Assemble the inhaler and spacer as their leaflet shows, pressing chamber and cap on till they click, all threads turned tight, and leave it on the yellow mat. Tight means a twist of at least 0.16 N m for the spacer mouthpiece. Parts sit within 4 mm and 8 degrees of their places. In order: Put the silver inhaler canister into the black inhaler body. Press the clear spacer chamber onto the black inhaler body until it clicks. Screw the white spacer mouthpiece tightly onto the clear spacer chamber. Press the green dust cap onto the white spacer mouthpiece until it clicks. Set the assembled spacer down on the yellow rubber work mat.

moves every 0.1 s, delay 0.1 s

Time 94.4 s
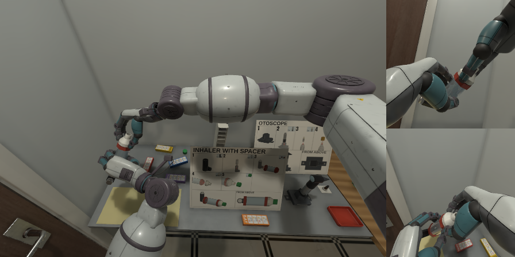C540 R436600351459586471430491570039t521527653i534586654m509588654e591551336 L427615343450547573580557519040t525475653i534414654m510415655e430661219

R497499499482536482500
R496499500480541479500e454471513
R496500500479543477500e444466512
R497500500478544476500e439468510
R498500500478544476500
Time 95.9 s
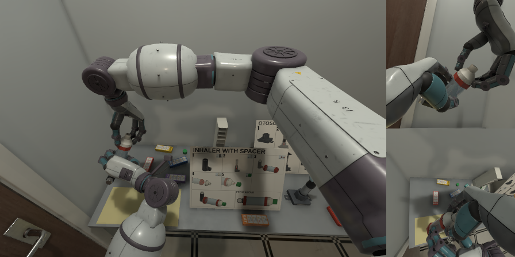C540 R435600352472587460557549566039t518528653i535585654m509589654e548533343 L427615344450547573581556519040t525474653i534414654m510415655e430661220

R499500499490519491500
R499500499491517492500
R499500499494510495500
R500500499496504497500t514536488i496484495m499479493 Lt505463489i497521494m498521492
hold
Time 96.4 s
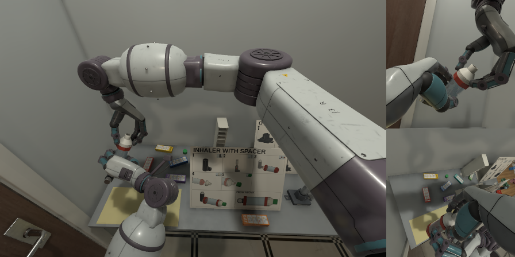C540 R435600352472586457576548545038t515528652i535585654m509590654e542534342 L427615344451547573581556518040t523473653i534413655m510413656e430661219

hold
Rt516537488
Rt512528493i497488497m499484495
Rt504510498i499496499m500494498
R500500499499503499500t499500500i500501500m500501500
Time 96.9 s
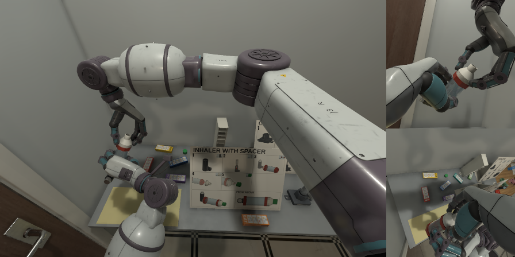C540 R435600352472585456576548545040t516527652i534585654m509590655e541534342 L427615344451547573581556518040t523473653i533413655m509413656e430661219

Rt500499500
Ri500501500
R500500500t501500500i500501500m500500499
Rt501498500i500503500m500502500
Rt503495500i499506500m500505500
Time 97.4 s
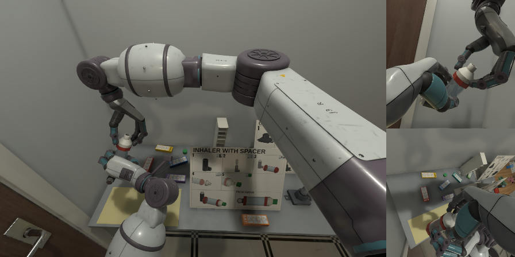C540 R435600352472585456577547543045t515525653i535588654m509592654e541534342 L427615344450547573580557519040t526474653i533413655m509415656e430661220

R501498501t506495500i499507500
R504488506t505498501i499505501m500501500e503490500
R508478512500499501500t503501501i499501501m500498500e506476499
R510474515501498501500e508467497 Le494499503
R512478516502497500500i500498500e508472497 L501501500e489498505
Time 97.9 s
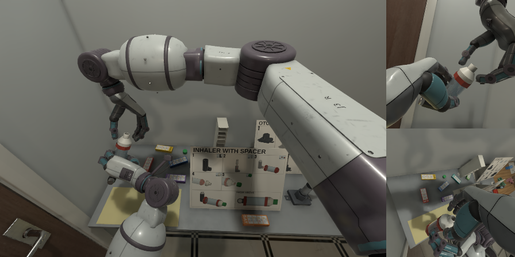C540 R438593356472585456576548544052t520522653i533594655m509594655e543526341 L427615343449547573580557519040t527474653i533413655m509415655e430661220

R512489517505495499500t501501500 L501504501e490498503
R514500519507492499500 L501506502500501499500e495499499
R515508520510489499500 L502506503t501462488m499518492e497500497
R518515521511488499500 L503508503500502500500e498500496
R518520520513487499500 L503509503500502500500e498501496
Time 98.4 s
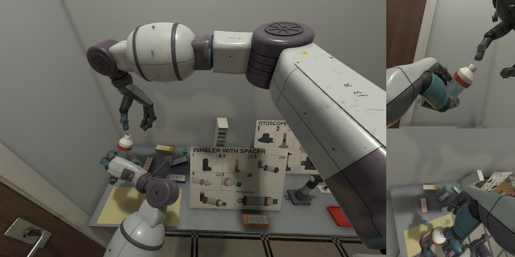C540 R445594366480591464569540560050t521523654i534593655m509594655e549522341 L428618345451547574581556518039t527474653i533413654m508416655e427661220

R518522521513486500500 L502509503501502500500e497500496
R518523520514486500500e522511502 L502509502t500462488e497500496
R518524521514486499500 L503509502501502500500
R518524520513486499500 L503509503
R518523520513485499500 L502509503501502499500
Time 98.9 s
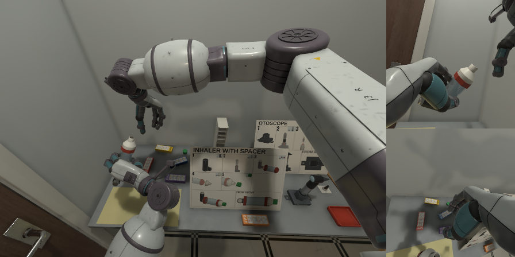C540 R455605377488597481551523583050t521523654i534593655m509594655e559525342 L429623346453545576581556517040t526474653i533413654m508416655e425660218

R517523519512485499500 L502509503
R517522518511484498500 L502509502501502500500
R516521518510484497500 L502507503
R515521517510483497500e517502498 L502507502t499462488
R514520516509483497500 L502507503500501499500
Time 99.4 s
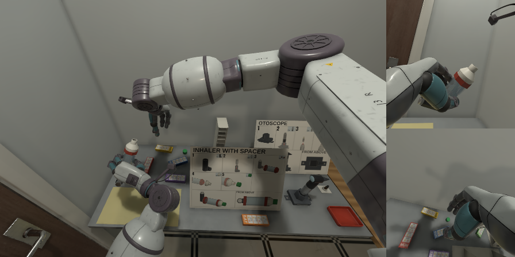C540 R463617387496600496526505596050t521523654i534593655m509594655e568528341 L430627348455545577582555515040t525474653i533413654m508415655e424660217

R514518516508483497500 L502507502501502499500
R515520516508483496500 L502508502
R515520516508483496500 L502508502
R515519516508483496500e517504498 L502507503500502500500
R514519516508483497500e517504497 L502507502
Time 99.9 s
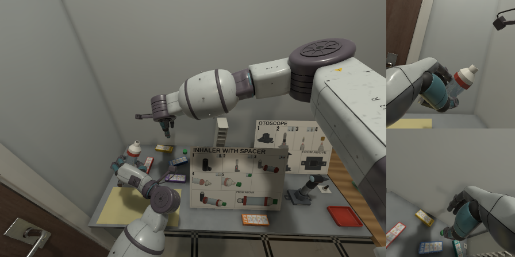C540 R471626396502600510495491599050t521523654i534593655m509594655e576530340 L431631349458544579583555514040t524474653i533413654m508415655e424660216

R515519516508483497500 L502508502501502500500
R515518516508482497500 L502506502
R515521515507482496500 L502507502
R514525513505483496500e515510498 L502506502500501499500
R512528510502483497500e511508498 L501505502
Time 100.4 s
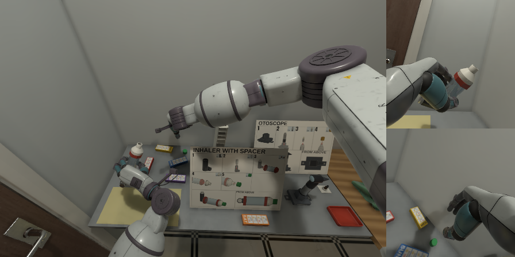C540 R478636405505597522464481591050t521523654i534593655m509594655e584534339 L432634350459543580583554513040t524474653i533413654m508415655e423660215

R511531508499483497500e508508498 L500504501500501500500
R509533505497483496500e503507499
R508537502494483496500
R507541500492483496500e495512502
R507538501492483496500e495515502
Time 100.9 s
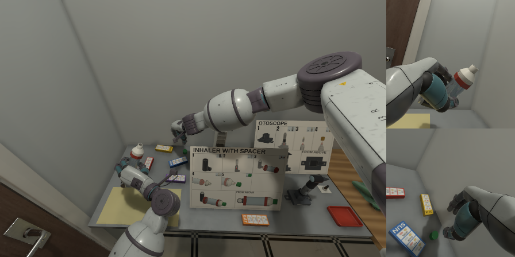C540 R483654407506598517437490577050t521523654i534593655m509594655e584538339 L433635351460543581583554512040t524474653i533413654m508415655e423660215

R506535501493485496500e493514502
R505529501494488497500e489509503
R503519501496492498500e490505502
R501511500498495499500e494503501
R501505500e498501501
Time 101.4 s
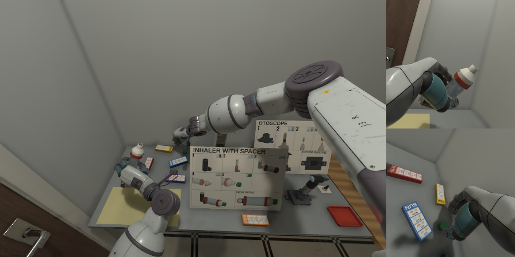C540 R485667407508599510423500564050t521523654i534593655m509594655e580543340 L433635351460543581583554512040t524474653i533413654m508415655e423660215

Re499501500
hold
hold
hold
hold
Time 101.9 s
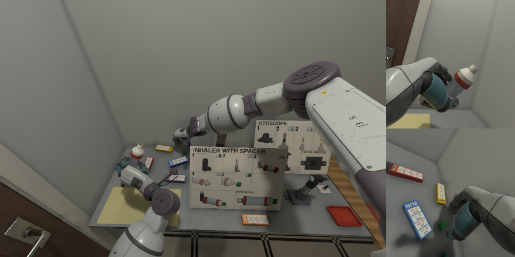C540 R485668407508599509423500564050t521523654i534593655m509594655e580543340 L433636351460544581583554512040t524474653i533413654m508415655e423660215

R500499500
hold
hold
hold
R504506498e509510498
R507513496e515521496
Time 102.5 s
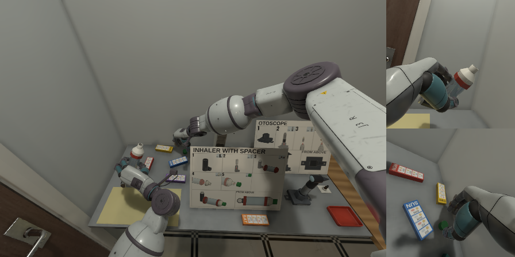C540 R485668407508599510423500564050t521523654i534593655m509594655e581544340 L433635351460543581583554512040t524474653i533413654m508415655e423660215

R508521496e512526497
R504520500e503521498
R502519502e498516499
R500515502e497512499
Re499507500
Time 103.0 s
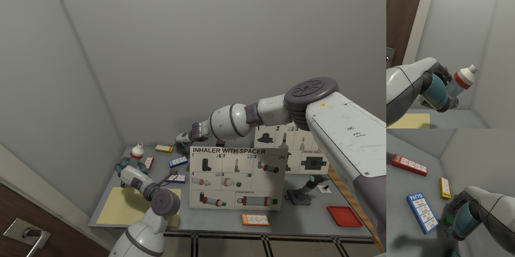C540 R488677406508599509423500564050t521523654i534593655m509594655e583554339 L433635351460543581583554512040t524474653i533413654m508415655e423660215

R500503500
hold
hold
hold
Rt500502500i500498500m500498500
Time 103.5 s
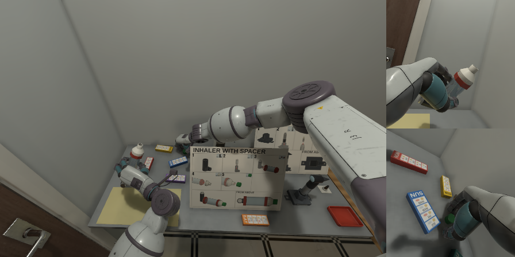C540 R488678406508599510423500564050t521523654i534593655m509594655e583554339 L433635350460543581583554512040t524474653i533413654m508415655e423660214

Rt500505500i500495500m500495500
R500500500500501500500t500505500i500494500m500495500
Rt500505500i500494500m500495500
Rt500505500i500494500m500495500
Rt500505500i500494500m500495500
Rt500505500i500494500m500495500
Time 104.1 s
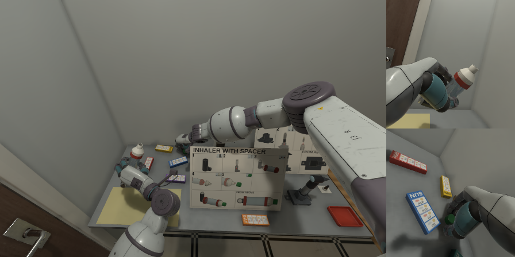C540 R488678406508599509424500565035t521530654i534584655m509586655e583555339 L433635350460543581583554512040t524474653i533413654m508415655e423660214

Rt500505500i500494500m500495500
Rt500505500i500494500m500495500
Rt500505500i500494500m500495500
Rt500501500i500494500m500495500
Rt500508498i499496499m500497499
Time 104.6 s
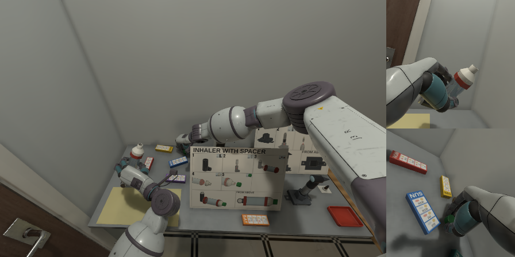C540 R488678406508599509424500565022t522535654i534576655m509579655e583555339 L433635350460543581583554512040t524474653i533413654m508415655e423660214

Rt502523493i498490496m499491496
Rt504536486i497485493m499485492
Rt505538485i497483493m499483492
Rt503531489i498486495m499485494
Rt502525492i498489496m499487495
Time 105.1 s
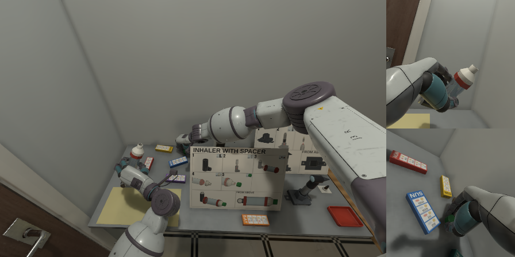C540 R488678406508599509424500565017t522538653i534574654m510578654e583555339 L433635350460543581583554512040t524474653i533413654m508415655e423660214

R500492500
R499478500500501501500t503526491
R498465500502503501500
R497460500503506502500
R494461499504510503500t503527491i498487496m499486494e518494495
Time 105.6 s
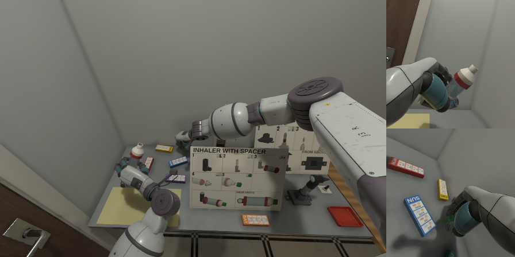C540 R487669406507599511426498567018t522538653i534574654m509578655e588551337 L433635351460543581583554512040t524474653i533413654m508415655e423660214

R492459501505513504500t503531489i497486495m499485493
R490458501507515504500t504534486i497484494m499483492
R490458501508517505500t504536485i497483493m499482491e511505496
R487459498507517506500e504502498 L500501501
R485461495505516506500 L498503503
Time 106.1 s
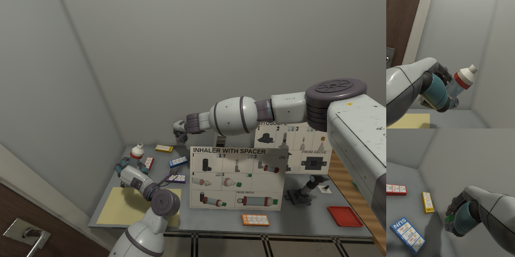C540 R483648406503598520445485582017t522539653i534574654m510578654e595551335 L433635350460543581583554512040t524474653i533413654m508415655e423660214

R481466488500514506500 L495507507500501500500
R476473479495512507500 L492512511
R471476472490510509500e490494504 L490515514500502499500e489498506
R469479466486508510500e489493504 L489518516500502499500
R468481464485507510500e489495504 L490519513500503499500
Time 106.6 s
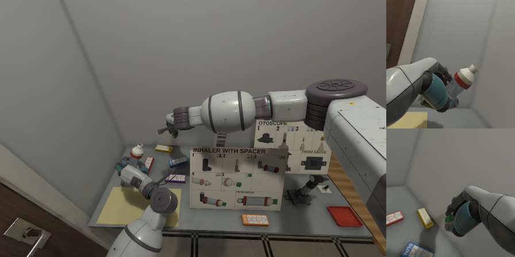C540 R471632397494599513467485593017t522539653i534574654m510579654e591549337 L430641356462544582584553510040t524474653i533413654m508415655e419659217

R467483462484506510500e489500503 L492519509499503500500
R468483462484506511500e490502503 L494520503499503500500
R469482463484506511500t503532488i497485495m498483493e490503503 L496518499
R470486465485506510500t504535486i497484494m498482492e489506503 L498519495499502499500
R471491467486506509500e488509503 L500516495499502499500
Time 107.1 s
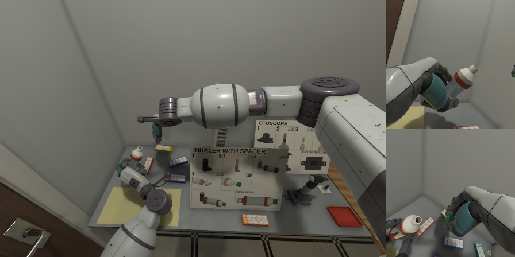C540 R454623377476596488479507598017t522539653i534574654m509579654e586551338 L426651358465544583584553507040t524474653i533413654m508415655e415658215

R475496474489504507500t503532488i497485494m499483493e489509502 L500512496500502499500
R481504481493502505500t504535485i496483493m499482491 L500509496
R488507490496501503500 L500504498
R494507495
R497505499m499482492
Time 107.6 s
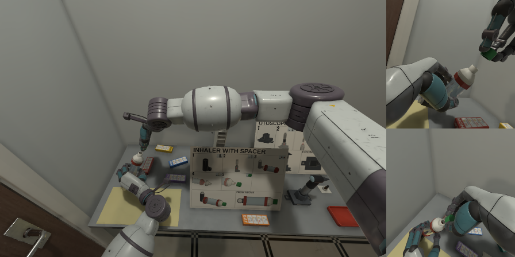C540 R444623366466591477483518597017t522539653i533574654m509578654e582555339 L426656357468545584585552505040t524474653i533413654m508415655e414658212

R499503499t503529489i498486495m499485494
Rt502524492i498488496m499487495
Lt500463489i499520495m500519492
hold
hold
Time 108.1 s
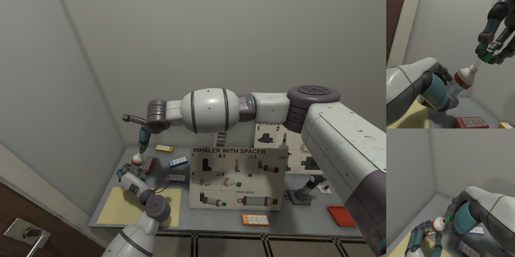C540 R443624366466591477483519597018t522538653i534574655m508578654e581556339 L426655357468545583585552505040t523474653i533414655m509415655e414658212

hold
hold
hold
R499502500 Lt503461489i498518495
R498504500
R497505500501501500500
